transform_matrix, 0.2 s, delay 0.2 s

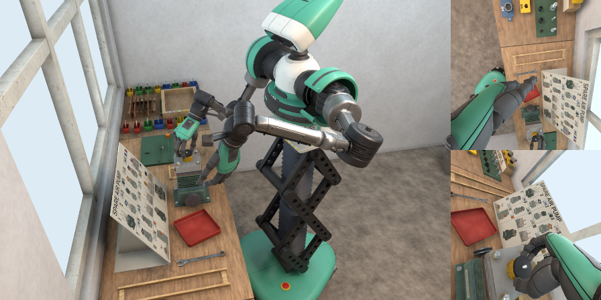R 442 -80 227, 10 -12 -99, 87 49 3, 39, tips 16 19 125, 23 72 125, 6 72 125, -10 42 57, -22 42 52. L 501 302 450, 32 -85 -41, 8 -41 91, 10, tips 69 -88 87, 29 -109 120, 5 -116 127, -18 -110 121, -41 -93 104. Base. Camera 769 1110 1057, -32 -77 -56, -91 40 -4
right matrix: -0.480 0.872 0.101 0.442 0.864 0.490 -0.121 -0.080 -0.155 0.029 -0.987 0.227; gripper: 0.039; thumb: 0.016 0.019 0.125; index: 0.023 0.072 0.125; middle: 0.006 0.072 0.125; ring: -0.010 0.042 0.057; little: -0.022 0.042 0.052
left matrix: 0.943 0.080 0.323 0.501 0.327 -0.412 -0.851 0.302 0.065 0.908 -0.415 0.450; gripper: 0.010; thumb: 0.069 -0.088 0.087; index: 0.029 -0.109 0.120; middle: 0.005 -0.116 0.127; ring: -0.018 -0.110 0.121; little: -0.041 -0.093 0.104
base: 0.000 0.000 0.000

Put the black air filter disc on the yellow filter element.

right matrix: -0.479 0.872 0.102 0.442 0.864 0.489 -0.122 -0.080 -0.156 0.030 -0.987 0.226; gripper: 0.054; thumb: 0.015 0.009 0.125; index: 0.023 0.083 0.126; middle: 0.006 0.083 0.125; ring: -0.010 0.040 0.059; little: -0.022 0.041 0.053
left matrix: 0.943 0.081 0.323 0.501 0.327 -0.412 -0.851 0.302 0.064 0.908 -0.414 0.450; thumb: 0.068 -0.087 0.087; index: 0.029 -0.110 0.120; middle: 0.005 -0.117 0.127; little: -0.041 -0.093 0.105
